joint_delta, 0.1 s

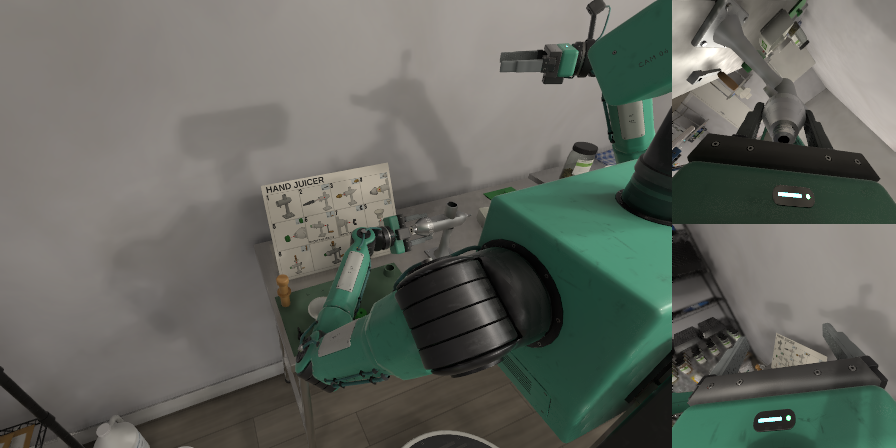R joints 61 48 -13 134 -105 66 28, 495 -169 617, 67 73 -10, 73 -68 -5, 110. L joints 29 16 -43 85 -64 52 46, 563 -86 146, -1 -100 0, 63 -1 78, 58. Torso joints 766. Base. Camera -122 471 796, 74 -29 -60, -37 -93 -1

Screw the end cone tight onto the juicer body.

L500500500500500500500482 B500500500
